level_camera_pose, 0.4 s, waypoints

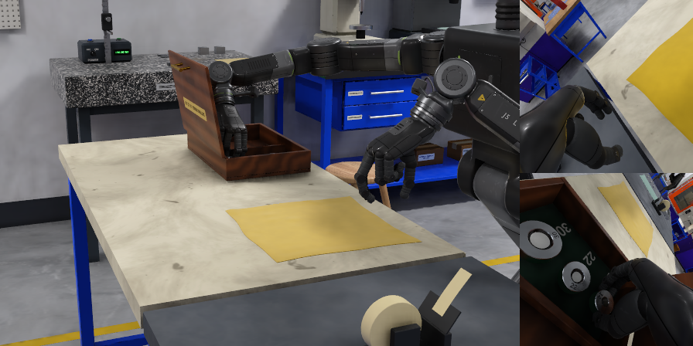R -74 501 1828, -15 98 -9, 48 0 -88, 29, tips 15 24 124, 24 69 125, 6 68 125, -10 42 56, -22 41 51. L 223 395 1216, 0 100 0, 98 0 20, 50, tips 15 -14 124, 23 -80 126, 6 -79 125, -10 -40 66, -21 -39 60. Base. Camera 535, 0 28 96, 100 0 0
R481625707485598491548500412029t500500500i500500500m500500500r500500500l500500500 L556599554500600500598500520050t500500500i500500500m500500500r500500500l500500500 B500500500

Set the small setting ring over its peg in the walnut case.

R481627707485598491548500412014t501527491i499486496m499486494l500501500 Lm500500501r501500500
